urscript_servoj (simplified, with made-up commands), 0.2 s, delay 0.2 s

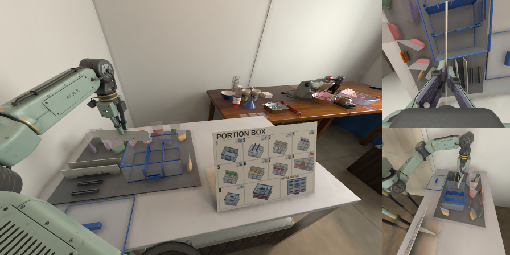R joints -57 112 80 84 -111 -102 81, 754 107 198, 0 1 -100, -93 37 0, 2. Torso joints 618. Base. Camera 238 -30 542, 75 -27 -60, -34 -94 0
servoj([-0.9893, 1.9613, 1.3987, 1.4581, -1.9373, -1.7765, 1.4122])
rq_move(251)
set_torso([0.618])
set_base([0.000, 0.000, 0.0000])

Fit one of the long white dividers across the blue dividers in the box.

servoj([-0.9014, 1.9847, 1.3731, 1.5903, -1.9885, -1.7469, 1.2409])
rq_move(255)
set_base([0.000, 0.000, 0.0001])
